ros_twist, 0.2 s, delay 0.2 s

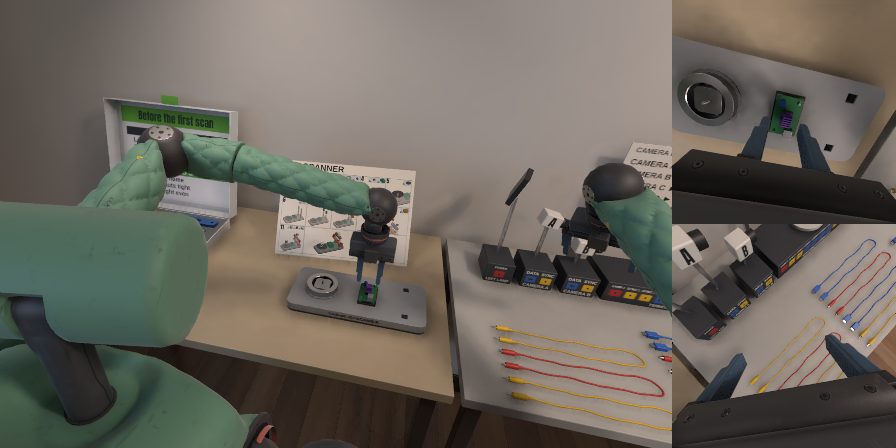R 654 -711 254, 32 -35 -88, -53 -84 14, 110. L 651 -225 89, 0 0 -100, 1 -100 0, 38. Base. Camera -106 -267 679, 85 16 -50, 21 -98 6

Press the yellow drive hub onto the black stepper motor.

right_twist: {linear: {x: 0.001, y: 0.003, z: 0.001}, angular: {x: 0.00, y: 0.00, z: 0.00}}
right_gripper: {position: 0.110}
left_twist: {linear: {x: -0.017, y: 0.231, z: 0.017}, angular: {x: 0.00, y: 0.01, z: -0.08}}
left_gripper: {position: 0.038}
cmd_vel: {linear: {x: 0.000, y: 0.000}, angular: {z: 0.00}}
